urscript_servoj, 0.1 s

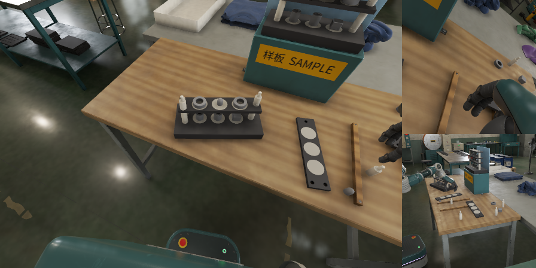R joints 126 103 -118 125 60 -78 52, 411 -428 112, -2 1 -100, 89 -46 -2, 54, tips 15 12 124, 24 82 126, 6 81 126, -10 40 66, -21 39 60. Torso joints 616. Base. Camera 121 7 505, 54 10 -83, 17 -99 0
servoj([2.1943, 1.7967, -2.0548, 2.1860, 1.0447, -1.3540, 0.9038])
rq_move(111)
set_thumb([0.015, 0.012, 0.124])
set_index([0.024, 0.082, 0.126])
set_middle([0.006, 0.081, 0.126])
set_ring([-0.010, 0.040, 0.066])
set_little([-0.021, 0.039, 0.060])
set_torso([0.616])
set_base([0.000, 0.000, 0.0000])

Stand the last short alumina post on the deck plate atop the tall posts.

servoj([2.1607, 1.8779, -2.0307, 2.1537, 1.0214, -1.3317, 0.8380])
set_thumb([0.015, 0.013, 0.124])
set_index([0.024, 0.081, 0.126])
set_base([0.000, 0.000, 0.0002])
